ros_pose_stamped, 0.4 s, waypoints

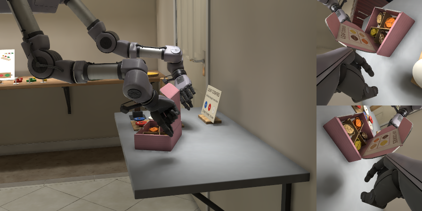R 570 -214 886, 50 -5 -87, 14 99 2, 12, tips 15 27 124, 22 65 125, 5 43 74, -11 40 66, -27 38 60. L 616 184 887, 50 -7 -87, 11 99 -2, 12, tips 15 -27 125, 22 -65 125, 5 -43 74, -11 -40 66, -27 -38 59. Base. Camera 688 -1437 1247, -13 97 -21, 99 12 -3
right_pose: {position: {x: 0.5696, y: -0.2135, z: 0.8865}, orientation: {x: 0.068, y: 0.964, z: -0.006, w: 0.257}}
right_gripper: {position: 0.0119}
right_thumb: {thumb_x: 0.0149, thumb_y: 0.0274, thumb_z: 0.1241}
right_index: {index_x: 0.0221, index_y: 0.0653, index_z: 0.1251}
right_middle: {middle_x: 0.0050, middle_y: 0.0434, middle_z: 0.0741}
right_ring: {ring_x: -0.0113, ring_y: 0.0403, ring_z: 0.0656}
right_little: {little_x: -0.0270, little_y: 0.0376, little_z: 0.0596}
left_pose: {position: {x: 0.6161, y: 0.1841, z: 0.8866}, orientation: {x: 0.049, y: 0.964, z: -0.025, w: 0.258}}
left_gripper: {position: 0.0121}
left_thumb: {thumb_x: 0.0150, thumb_y: -0.0272, thumb_z: 0.1245}
left_index: {index_x: 0.0221, index_y: -0.0653, index_z: 0.1253}
left_middle: {middle_x: 0.0050, middle_y: -0.0433, middle_z: 0.0742}
left_ring: {ring_x: -0.0113, ring_y: -0.0403, ring_z: 0.0661}
left_little: {little_x: -0.0270, little_y: -0.0375, little_z: 0.0591}
base: {forward: 0.0000, left: 0.0000, turn_left: 0.000}

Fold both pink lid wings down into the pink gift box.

right_pose: {position: {x: 0.5693, y: -0.2131, z: 0.8859}, orientation: {x: 0.059, y: 0.964, z: -0.015, w: 0.258}}
right_gripper: {position: 0.0118}
right_thumb: {thumb_x: 0.0149, thumb_y: 0.0275, thumb_z: 0.1241}
right_index: {index_x: 0.0216, index_y: 0.0645, index_z: 0.1251}
right_middle: {middle_x: 0.0050, middle_y: 0.0440, middle_z: 0.0739}
right_ring: {ring_x: -0.0115, ring_y: 0.0403, ring_z: 0.0652}
right_little: {little_x: -0.0271, little_y: 0.0376, little_z: 0.0597}
left_pose: {position: {x: 0.6155, y: 0.1843, z: 0.8852}, orientation: {x: 0.059, y: 0.965, z: -0.015, w: 0.257}}
left_thumb: {thumb_x: 0.0152, thumb_y: -0.0272, thumb_z: 0.1245}
left_index: {index_x: 0.0218, index_y: -0.0654, index_z: 0.1253}
left_middle: {middle_x: 0.0050, middle_y: -0.0432, middle_z: 0.0737}
left_ring: {ring_x: -0.0115, ring_y: -0.0406, ring_z: 0.0654}
left_little: {little_x: -0.0273, little_y: -0.0373, little_z: 0.0589}
base: {forward: 0.0001, left: 0.0003, turn_left: 0.000}
